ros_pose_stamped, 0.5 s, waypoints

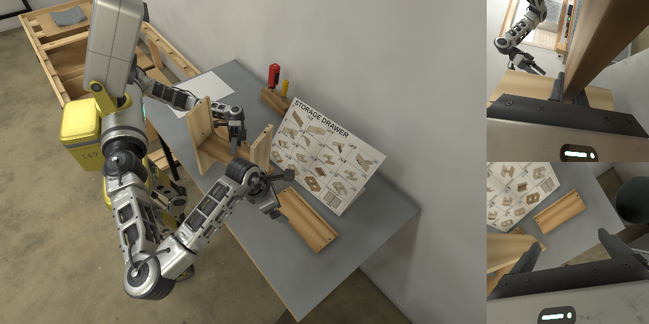R 432 -378 314, 47 0 -88, 1 -100 0, 110. L 379 -92 205, -32 -95 0, 1 0 -100, 15. Base. Camera 239 -709 1001, 17 57 -80, 96 -28 0
right_pose: {position: {x: 0.4321, y: -0.3784, z: 0.3144}, orientation: {x: 0.970, y: 0.004, z: 0.244, w: 0.001}}
right_gripper: {position: 0.1100}
left_pose: {position: {x: 0.3791, y: -0.0921, z: 0.2051}, orientation: {x: -0.118, y: -0.698, z: 0.698, w: 0.112}}
left_gripper: {position: 0.0148}
base: {forward: 0.0000, left: 0.0000, turn_left: 0.000}

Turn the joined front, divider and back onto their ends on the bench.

right_pose: {position: {x: 0.4316, y: -0.3788, z: 0.3146}, orientation: {x: 0.970, y: 0.004, z: 0.244, w: 0.001}}
left_pose: {position: {x: 0.3790, y: -0.0903, z: 0.1750}, orientation: {x: -0.113, y: -0.699, z: 0.696, w: 0.116}}
left_gripper: {position: 0.0448}
base: {forward: 0.0002, left: 0.0000, turn_left: -0.001}
